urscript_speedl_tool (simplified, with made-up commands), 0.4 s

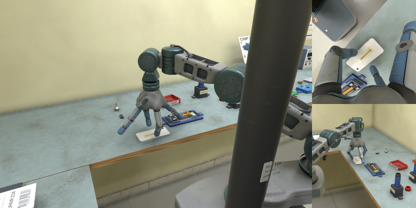R -25 428 708, 0 100 0, -40 0 92, 57, tips 0 -38 157, 124 0 138, 0 38 157, -124 0 138. Base. Camera 465, -1 42 91, 100 3 0

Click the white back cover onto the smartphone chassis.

speedl(in_tool([0.000, 0.000, 0.028, 0.01, 0.01, 0.01]), a=5)
rq_move(187)
set_thumb([0.000, 0.013, 0.000])
set_index([0.000, 0.000, 0.000])
set_middle([0.000, -0.009, 0.000])
set_ring([0.000, 0.000, 0.000])
set_base([0.000, 0.000, 0.000])
